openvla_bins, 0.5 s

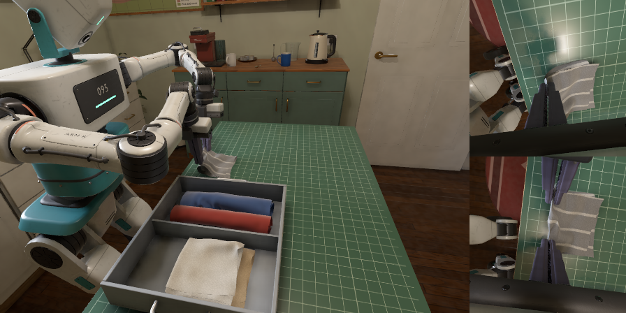R -125 12 902, 10 74 67, 97 8 -23, 2. L -106 -34 982, 2 95 31, 97 6 -24, 4. Base. Camera 508, -5 -86 -50

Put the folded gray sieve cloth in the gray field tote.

133 125 125 128 128 128 7 133 124 124 128 128 128 10 128 128 128
